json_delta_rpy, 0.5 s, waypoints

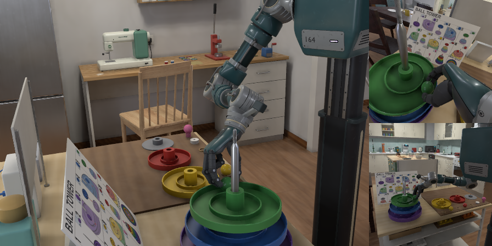R 516 9 140, 16 37 -92, 93 -38 1, 32, tips 17 21 125, 24 68 125, 6 68 125, -10 43 56, -22 42 51. Base. Camera 1191 636 616, -62 -71 -33, -74 67 -5

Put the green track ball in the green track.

{"arm": {"position": {"x": -0.9, "y": -1.5, "z": -2.0}, "rotation": {"roll": -0.2, "pitch": 0.2, "yaw": -0.1}, "grip": 0.47, "thumb": {"thumb_x": -1.3, "thumb_y": -6.1, "thumb_z": 0.1}, "index": {"index_x": -1.0, "index_y": 7.6, "index_z": 0.3}, "middle": {"middle_x": 0.0, "middle_y": 6.9, "middle_z": 0.2}, "ring": {"ring_x": 0.0, "ring_y": 0.0, "ring_z": 3.0}, "little": {"little_x": 0.0, "little_y": -1.0, "little_z": 1.0}}, "base": {"forward": 0.1, "left": 0.1, "turn_left": 0.0}}
